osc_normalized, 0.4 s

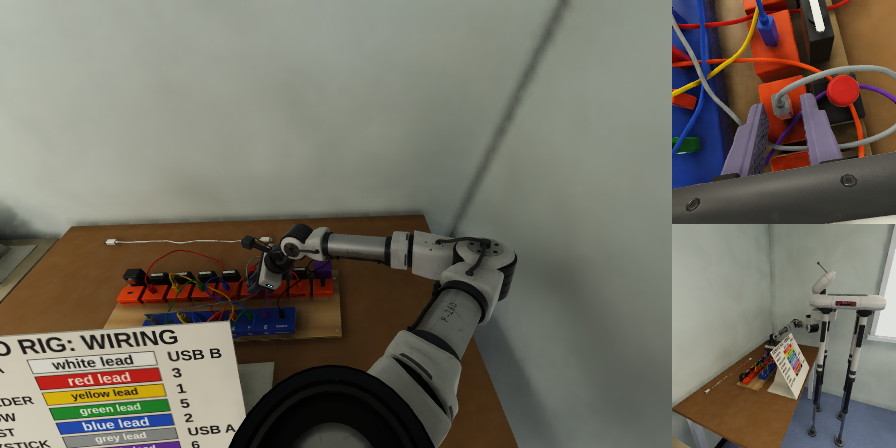R 626 207 863, 0 63 -78, 100 0 0, 28. Base. Camera 250 -3 1482, 69 -3 -72, -4 -100 0

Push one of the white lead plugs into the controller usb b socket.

[-0.001, -0.024, 0.033, -0.014, 0.000, 0.014, 0.37, 0.000, 0.000, 0.000]
